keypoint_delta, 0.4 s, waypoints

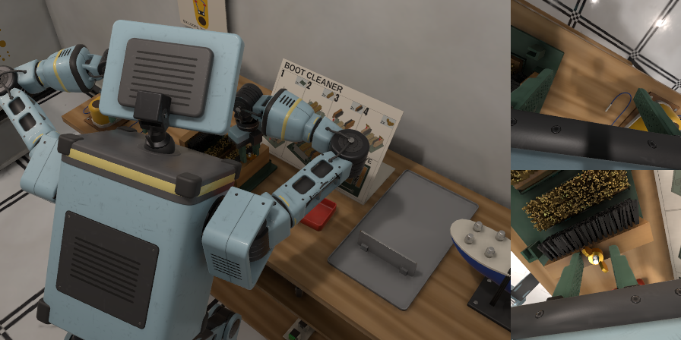R -50 1080 1096, 0 100 1, 79 0 61, 36. L -409 1009 1169, 0 100 -1, -91 0 43, 110. Base. Camera 1955, -2 72 69, 100 3 0

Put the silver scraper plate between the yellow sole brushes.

R510470490500500500500500500 L499500498501501502501500502 B500500500
